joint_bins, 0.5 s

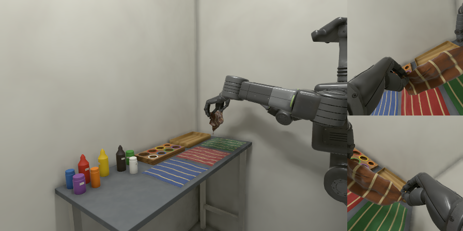R joints 65 21 -19 71 39 -77 2, 687 -228 246, 21 15 -97, 95 22 24, 0, tips 15 48 121, 21 56 126, 4 53 124, -12 50 122, -28 52 109. L joints 103 3 -98 69 54 -74 87, 643 -39 246, 25 -3 -97, -94 -22 -24, 0, tips 16 -46 121, 16 -59 126, 4 -54 123, -13 -51 122, -28 -53 110. Torso joints 323. Base. Camera -100 1028 448, 70 -70 -16, -71 -70 -3

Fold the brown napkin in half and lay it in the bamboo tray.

128 128 128 129 128 128 128 0 128 128 128 128 128 128 128 128 128 128 128 128 128 128 128 128 128 128 129 128 128 128 1 128 128 128 128 128 128 128 128 128 128 128 128 128 128 128 128 128 128 128
